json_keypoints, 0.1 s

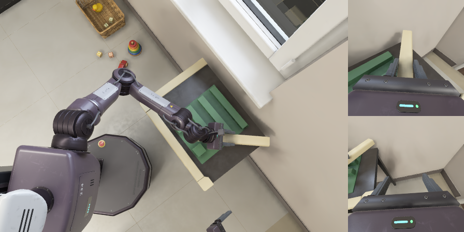R 680 -74 126, 66 47 -59, 58 -81 0, 90. L 646 273 89, 84 4 -55, 4 -100 0, 41. Base. Camera 409 169 1193, -2 15 -99, 99 12 0
{"right": {"points": [601.1, -130.9, 196.3, 648.1, -29.5, 126.1, 712.1, -118.8, 126.0]}, "left": {"points": [545.5, 268.2, 155.0, 647.2, 242.2, 89.3, 644.6, 303.0, 89.4]}, "base": [0.0, 0.0, 0.000]}

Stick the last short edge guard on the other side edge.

{"right": {"points": [601.1, -130.9, 196.3, 648.1, -29.5, 126.1, 712.1, -118.9, 126.0]}, "left": {"points": [560.9, 230.3, 153.3, 663.8, 227.9, 87.3, 654.4, 273.9, 87.7]}, "base": [0.0, 0.1, 0.000]}
